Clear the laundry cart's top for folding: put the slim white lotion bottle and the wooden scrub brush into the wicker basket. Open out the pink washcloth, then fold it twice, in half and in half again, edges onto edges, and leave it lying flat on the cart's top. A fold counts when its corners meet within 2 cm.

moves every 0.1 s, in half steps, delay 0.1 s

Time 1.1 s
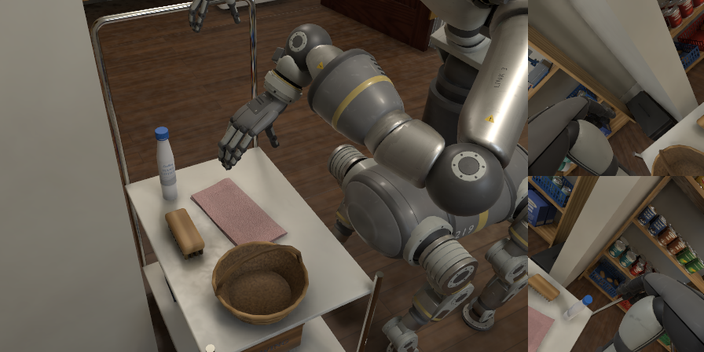C540 R476617522500600500411500454081t513490603i518589604m503590605r489590602l476588586e526530593 L496632425500600500589500546081t513510603i518411604m503410605r489410602l476412586e567605375

hold
R499508496500504500500t500503501i500497501m500496500r500496500l500497501
R498524491500508500500t500507501i500493501m500493500r500493500l500495503
R495544483500512500500t500510501i500490501m500490500r500490500l500493504
R494560476500518500500t500506500i500490500m500489500r500490500l500494503
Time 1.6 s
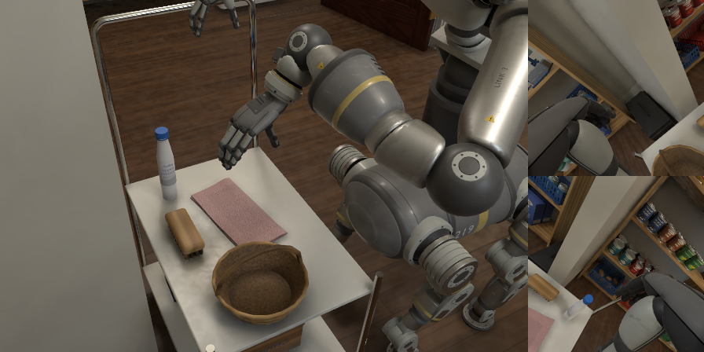C540 R476620521500600500409500458077t513494604i518584606m503585605r490585602l476584588e524534594 L496632425500600500589500546081t513510603i518411604m503410605r489410602l476412586e567605375

R494568470500522500500t500504500i500496500m500495500r500495500l501496502
R494570470500522500500t500503500m500499500r500496500l501497501
R497560476500520500500t500510501i500496500m500498500l500498501
R497544481501514501500t500502500i500499500m500498500l499500500
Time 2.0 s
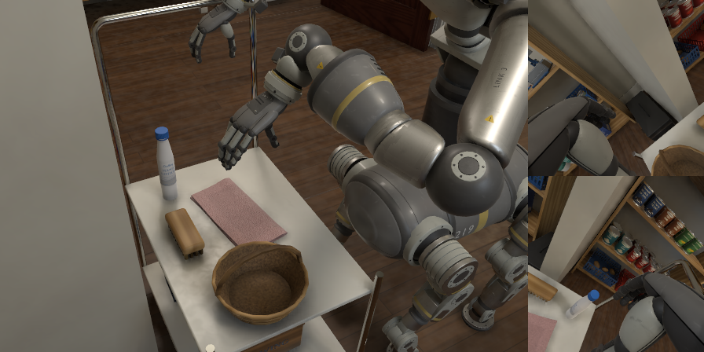C540 R475635515501600500404501472065t513501605i518578606m503578605r490577602l477579590e516562596 L496632425500600500589500546081t513510603i518411604m503410605r489410602l476412586e567605375

R498526489501508501500t500504500i500499500l500499500
R499512496t500511499i500495500m500496499
Rt500499500i500500499m500499500
Ri500501500m500501500
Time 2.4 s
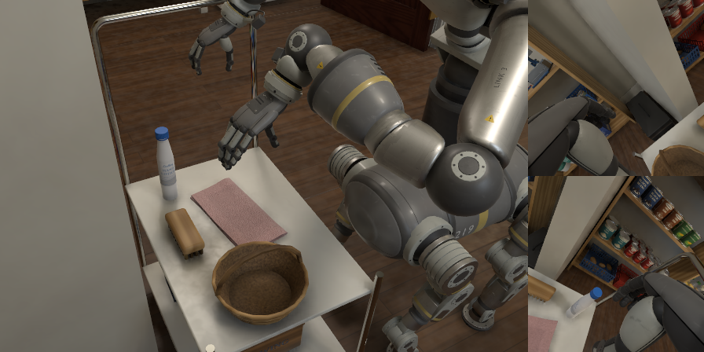C540 R474639513500600500403500477052t513509605i518573606m503574605r490576602l477575592e515576594 L496632425500600500589500546081t513510603i518411604m503410605r489410602l476412586e567605375

Rt500493500
Rm500501500
Re504508502
Re511520503
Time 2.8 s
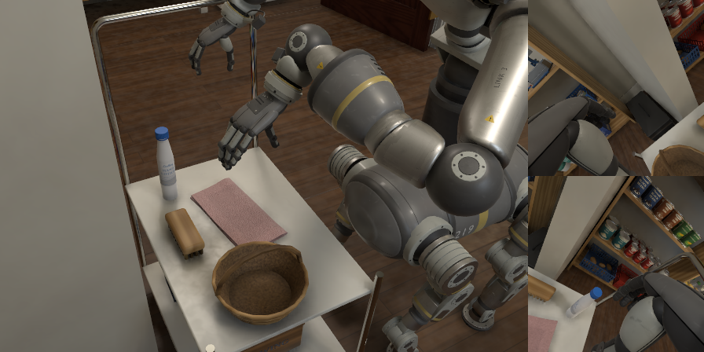C540 R474639513500600500403500477060t513503605i518576606m503576605r490576602l478575592e515576594 L496632425500600500589500546081t513510603i518411604m503410605r489410602l476412586e567605375

Re515530502
Re520538504
Re525552501
Re533564497
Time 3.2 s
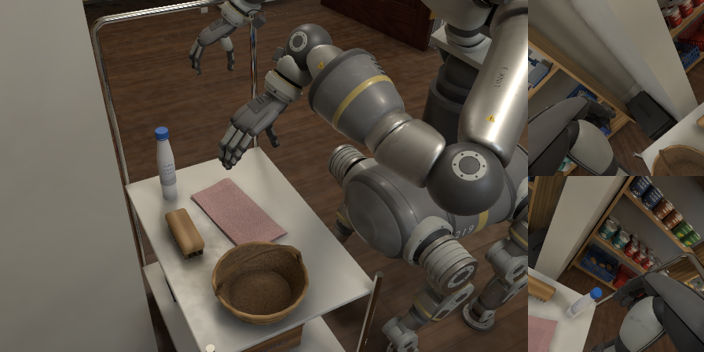C540 R474639513500600500403500477060t513503605i518576606m503576605r490576602l478575592e518582594 L497632426500600500589500546081t513510603i518411604m503410605r489410602l476412586e567605375

Re540574493
Re544584486
Re545588478
Re545588469
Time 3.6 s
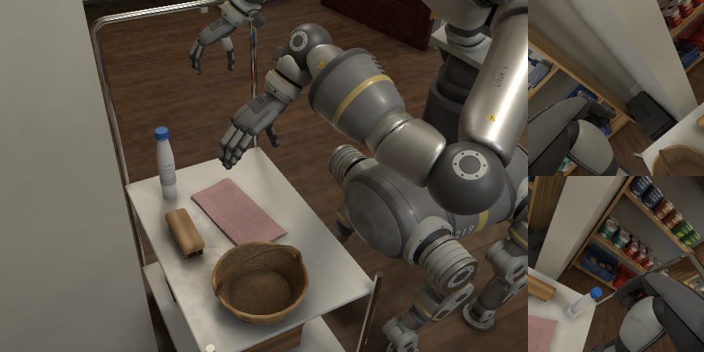C540 R474639513500600500403500477060t513503605i518576606m503576605r490576602l478575592e526597593 L497632426500600500589500546081t513510603i518411604m503410605r489410602l476412586e567605375

Re546586461
Re546584452
Re545582445
Re541578438
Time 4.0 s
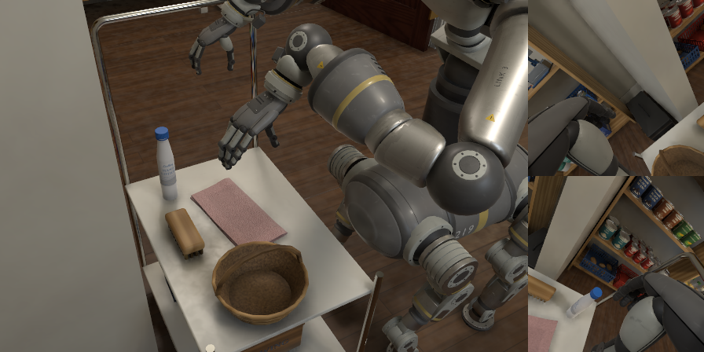C540 R474639513500600500403500477060t513503605i518576606m503576605r490576602l478575592e536616585 L496632426500600500589500546081t513510603i518411604m503410605r489410602l476412586e567605375

Re538572432
Re536566426
Re533560421
Re530554415
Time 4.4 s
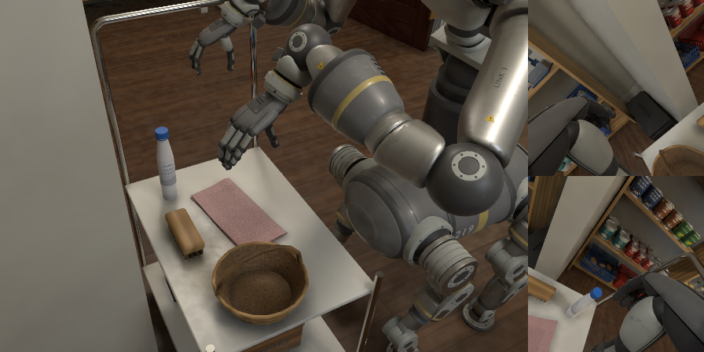C540 R474639513500600500403500477060t513503605i518576606m503576605r490576602l478575592e544632570 L496632425500600500589500546081t513510603i518411604m503410605r489410602l476412586e567605375

Re528548412
Re525540409
Re521534405
Re515526416
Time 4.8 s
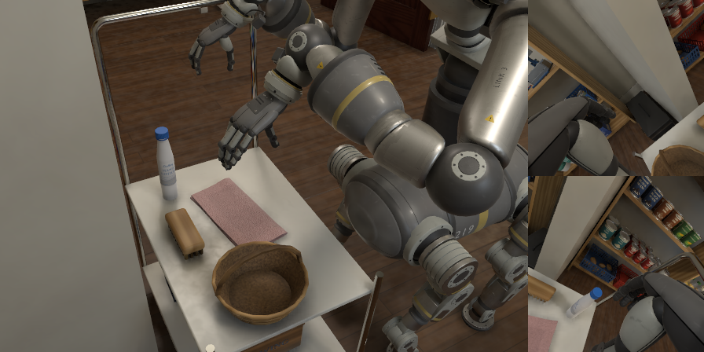C540 R474639513500600500403500477060t513503605i518576606m503576605r490576602l478575592e551642552 L496632425500600500589500546081t513510603i518411604m503410605r489410602l476412586e567605375

hold
hold
hold
hold
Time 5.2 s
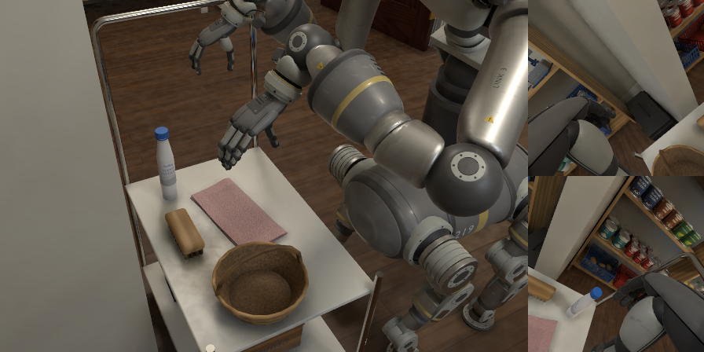C540 R474639513500600500403500477060t513503605i518576606m503576605r490576602l478575592e553645541 L496632426500600500589500546081t513510603i518411604m503410605r489410602l476412586e567606375

hold
R493502498 L514510495500502500500
R483504496e485496511 L529520490500504500500
R475508493e476492522 L547534484500506500500
R466510493e473492514 L560544480500508500500
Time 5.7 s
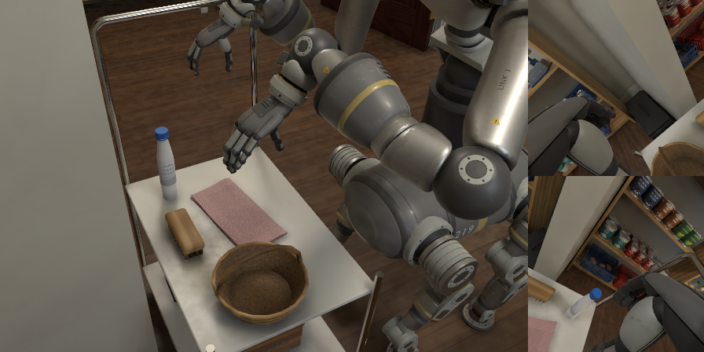C540 R472640512500600500403500477060t513503605i518576606m503576605r490576602l478575592e551645542 L499634424500600500590500544081t513510603i518411604m503410605r489410602l476412586e570606374

R459512488e469496499 L573552473500510500500
R452512487 L579558471500510500500
R445516488 L582560471500510500500
R441516486 L583558472500512500500
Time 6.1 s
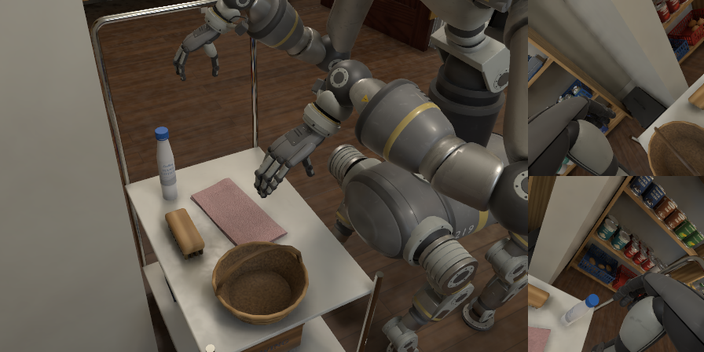C540 R465642511500600500403500477060t513503605i518576606m503576605r490576602l478575592e544644543 L512643420500600500592500539081t513510603i518411604m503410605r489410602l476412586e588607368

R440516485 L583558472500512500500
R440516485 L582560471500510500500
R442516488 L582560471500510500500
R449514489 L580558472500512500500
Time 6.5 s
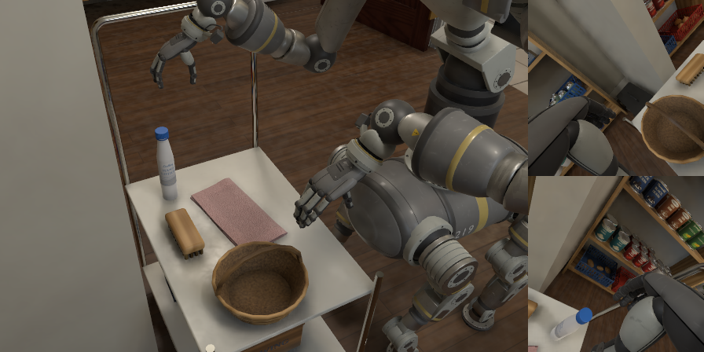C540 R451646507500600500403500477060t513503605i518576606m503576605r490576602l478575592e535642539 L532658413500600500595500531081t513510603i518411604m503410605r489410602l476412586e610602364

R458512490 L573554473500510500500
R465510491497500500500 L566548477501508499500
R472508493 L552536482501506499500
R480504496 L536526486500504500500
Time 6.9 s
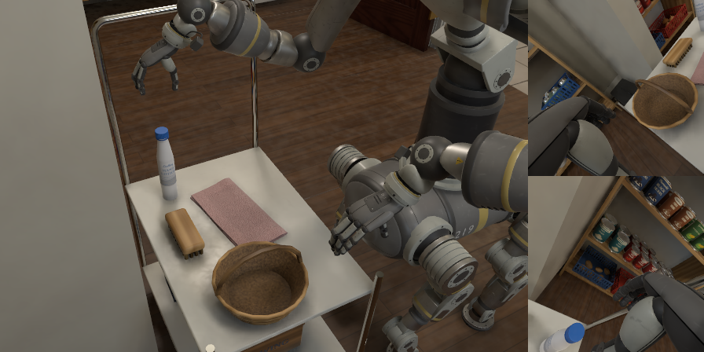C540 R441649505500600500403500477060t513503605i518576606m503576605r490576602l478575592e529640537 L548669408500600500597500523081t513510603i518411604m503410605r489410602l476412586e625594363

R490504498 L519514494
hold
hold
hold
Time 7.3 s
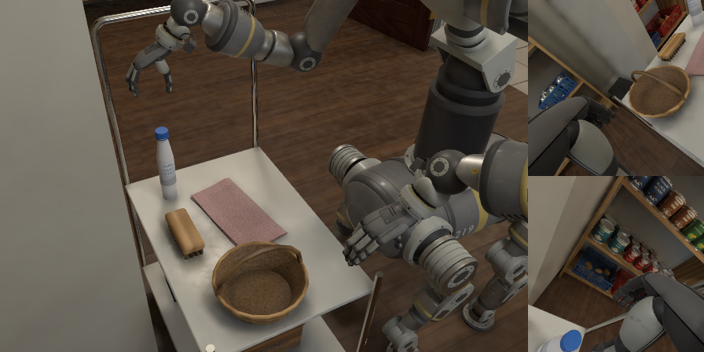C540 R439649504500600499403500477060t513503605i518576606m503576605r490576602l478575592e527640536 L553673406500600500598500521081t513510603i518411604m503410605r489410602l476412586e628592363

L499500499
Le493496495
hold
hold
hold
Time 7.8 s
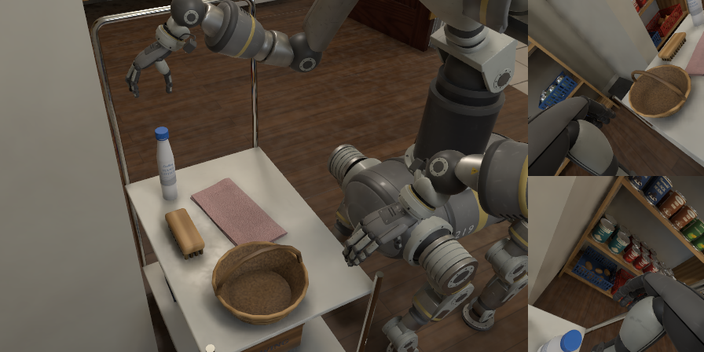C540 R439650504500600499403500477060t513503605i518576606m503576605r490576602l478575592e527640536 L553673406500600500598500521081t513510603i518411604m503410605r489410602l476412586e627592362

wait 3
R501502499
L500502500
hold
hold
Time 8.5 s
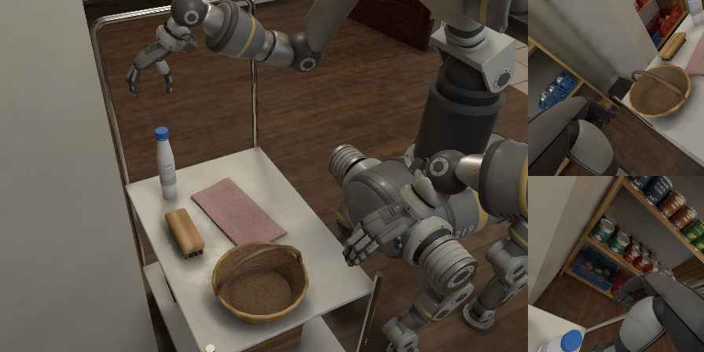C540 R439650504500600499403500477060t513503605i518576606m503576605r490576602l478575592e527640536 L553673406500600500598500521081t513510603i518411604m503410605r489410602l476412586e627592362

hold
R500516500
R499532501
R499550501503502500500
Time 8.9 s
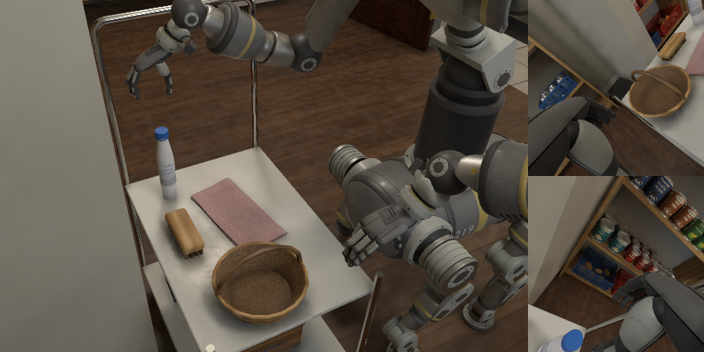C540 R439651504500600499403500477060t513503605i518576606m503576605r490576602l478575592e527640536 L553673406500600500598500521081t513510603i518411604m503410605r489410602l476412586e627592362

R500558500
R501552499
R500538500
R500520500
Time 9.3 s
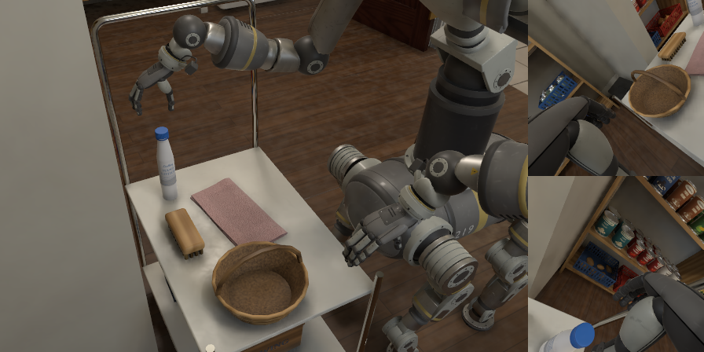C540 R439662504500600500402500478060t513503605i518576606m503576605r490576602l478575592e531642536 L553673406500600500598500521081t513510603i518411604m503410605r489410602l476412586e627592362

hold
hold
R500516503t500501500i500499500m500498500r500498500l499500500
R501532504i500501500m500499500
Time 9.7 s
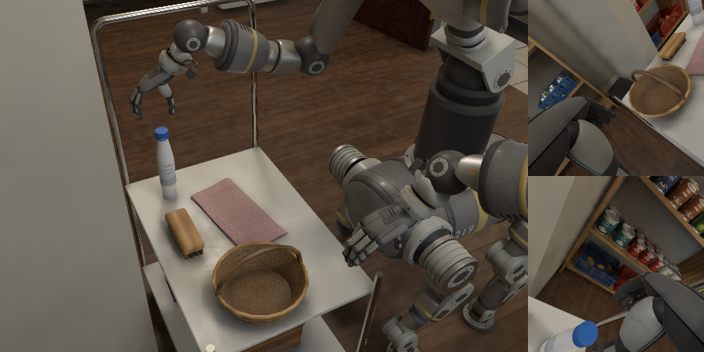C540 R439664504500600500402500478060t513503605i518576606m503576605r490576602l478575592e532642536 L553673406500600500598500521081t513510603i518411604m503410605r489410602l476412586e627592362

R501546504t500507500i500497500m500498500r500498500
R501554504t500501500i500499500
R501556504t500501500
R500552503i500499500m500499500l500503499
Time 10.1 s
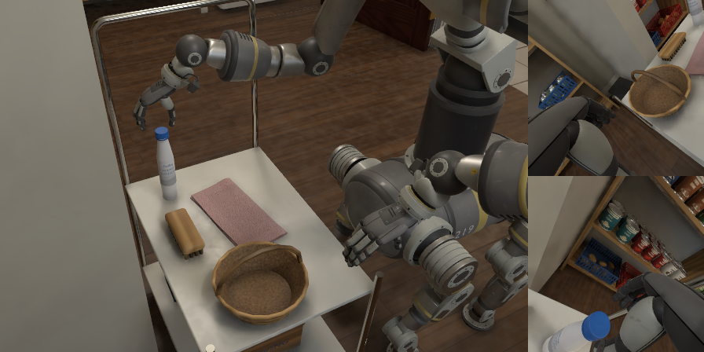C540 R439673505500600500402500478055t513507605i518574606m503574605r490574602l477573592e534643536 L553673406500600500598500521081t513510603i518411604m503410605r489410602l476412586e627592362

R500548500
R500548500
R500542500
R500534500
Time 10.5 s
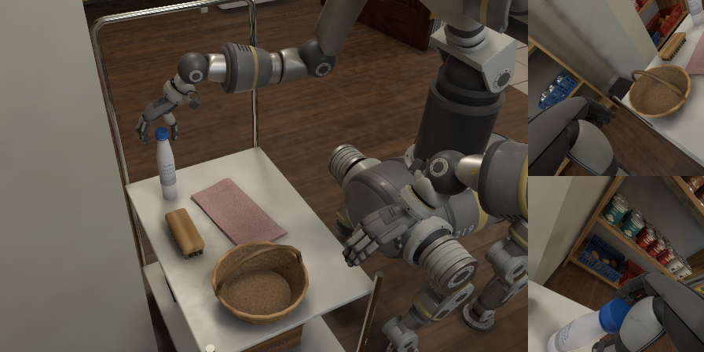C540 R439685505500600500402500478055t513506605i518573606m503573605r490574602l477574592e536643535 L553673406500600500598500521081t513510603i518411604m503410605r489410602l476412586e627592362

R500520500
hold
hold
Rt500501500i500499500m500498500r500498500l499500500
Rt500504500i500496500m500495500r500495500l499497500
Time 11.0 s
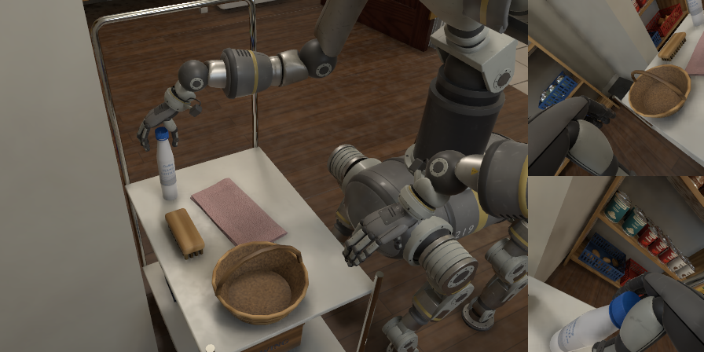C540 R439689505500600500402500478055t513506605i518573606m503573605r490574602l477574592e536644535 L553673406500600500598500521081t513510603i518411604m503410605r489410602l476412586e627592362

Rl500497500
Rt500504500i500496500m500495500r500495500l500499499
Rt500504500i500496500m500495500r500495500l500502498
Rt500504500i500496500m500495500r500495500l499503498
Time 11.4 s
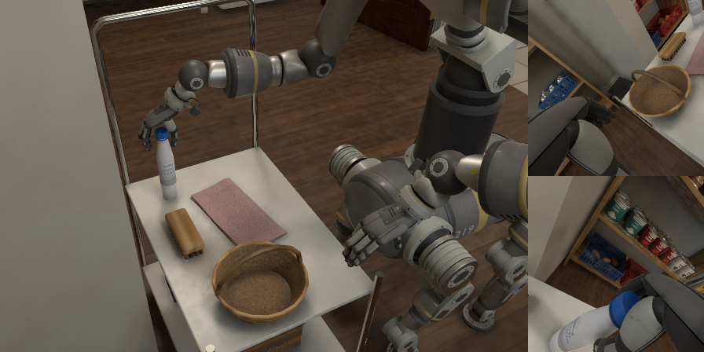C540 R439689505500600500402500478046t513510605i518569606m503567605r490568602l478568593e536644535 L553673406500600500598500521081t513510603i518411604m503410605r489410602l476412586e627592362

Rt500504500i500495500m500495500r500495500l499507498
Rt500504500i500495500m500495500r500495500
Rt500504500i500494500m500495500r500495500l499507498
Rt500505500i500494500m500495500r500495500
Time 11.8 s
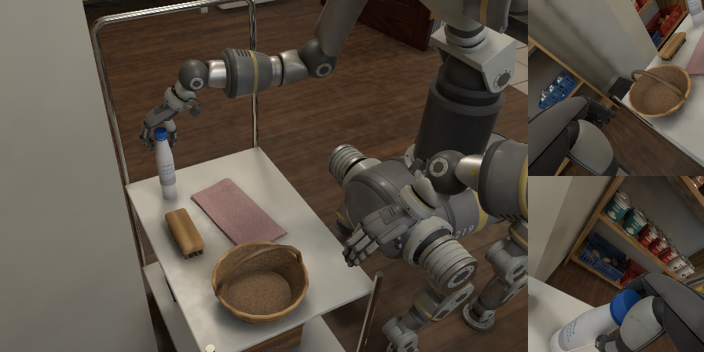C540 R439689505500600500402500478036t513514605i517563606m504561605r490562602l478571593e536644535 L553673406500600500598500521081t513510603i518411604m503410605r489410602l476412586e627592362

Rt500505500i500494500m500495500r500495500
Rt500505500i500494500m500495500r500495500
Rt500500499i500499500m500495500r500495500
Rm500495500r500495500
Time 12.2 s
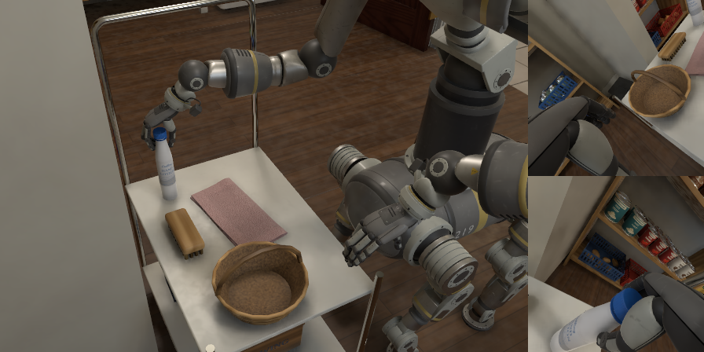C540 R439689505500600500402500478028t512517605i518559606m504555605r490556602l477573592e536644535 L553673406500600500598500521081t513510603i518411604m503410605r489410602l476412586e627592362

Ri500500499m500495500r500495500
Rm500495500r500495500
Rt500500501m500495500r500495500
Rm500495500r500495500
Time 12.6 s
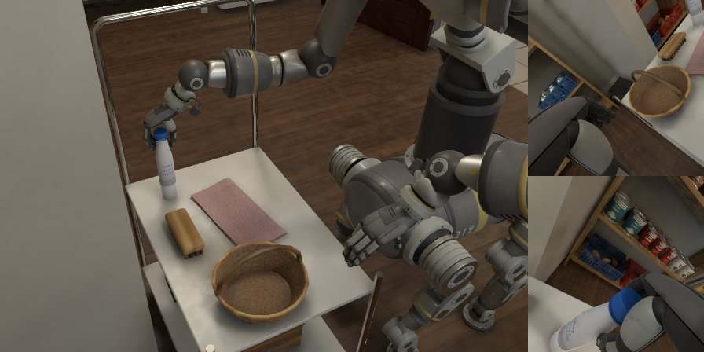C540 R439689505500600500402500478026t512516604i518559605m504550606r490550602l477573592e536644535 L553673406500600500598500521081t513510603i518411604m503410605r489410602l476412586e627592362

Rm500494500r500494500
Rm500494499r500494500
Rt501509499i500497500m500499499r500501500
Rt501514497i500495499m500500498
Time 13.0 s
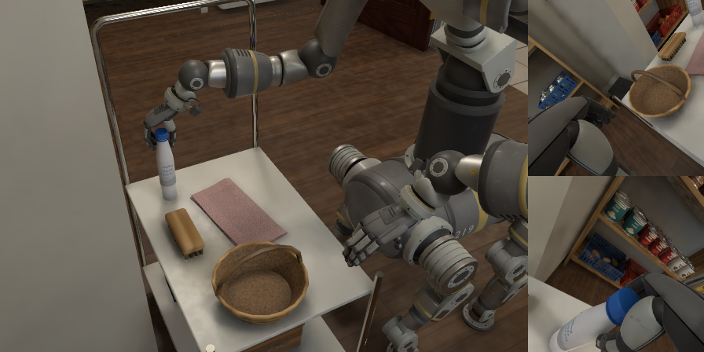C540 R439689505500600500402500478024t512515605i518559605m503543605r490543603l477574592e536644535 L553673406500600500598500521081t513510603i518411604m503410605r489410602l476412586e627592362

hold
Rt500510498i500494499m500498500r499500500
Rr500499500
Rt500505499i500496500m500497500r500498500l500501500
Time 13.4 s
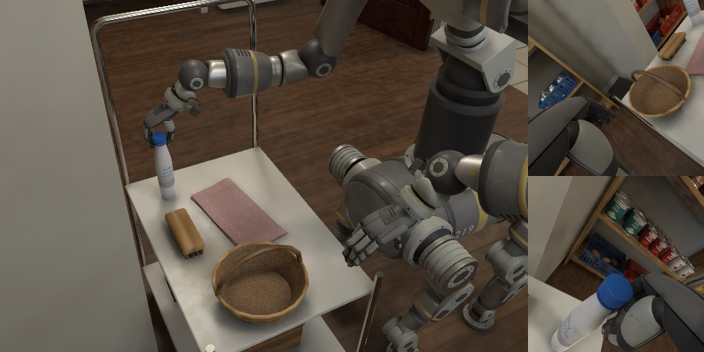C540 R439689505500600500402500478009t513528603i518554604m503544604r490547602l477574592e536644535 L553673406500600500598500521081t513510603i518411604m503410605r489410602l476412586e627592362

Rt500495502i500502501m500500501r500498500
Rt500497502i500500501m500500501r500496500l500497500
Rt500498502i500498501m500500501
Rt500503501i500496500l500496500
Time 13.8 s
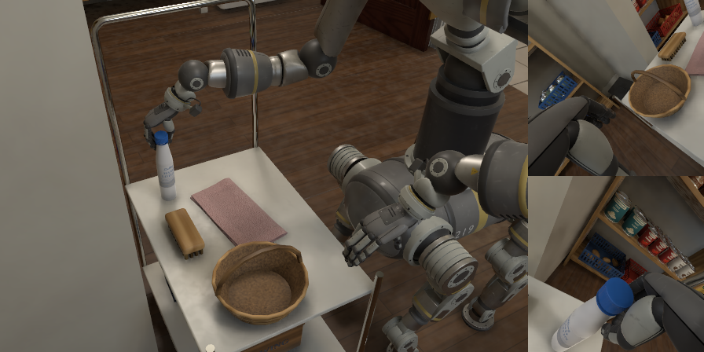C540 R439689505500600500402500478008t513527604i518552605m503542605r490543603l477572592e536644535 L553673406500600500598500521081t513510603i518411604m503410605r489410602l476412586e627592362

Rt500504500i500495500l500497499
Rt500498500i500502500m500510500r500511500l501484500
Rt500493500i500507500m500513500r500514500l500489500
Rt500490500i500511500m500515500r500515500l500496500
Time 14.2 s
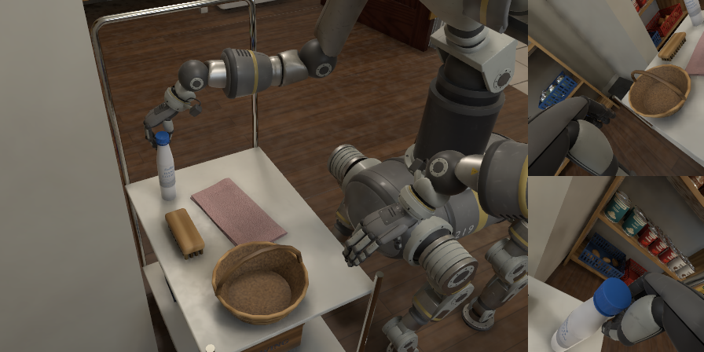C540 R439689505500600500402500478007t513528604i518550605m503546605r489547603l477562592e536644535 L553673406500600500598500521081t513510603i518411604m503410605r489410602l476412586e627592362

Rt500491500i500510500m500512500r500508499l500504499
Rt500494500r500507500
Rl500502500
hold
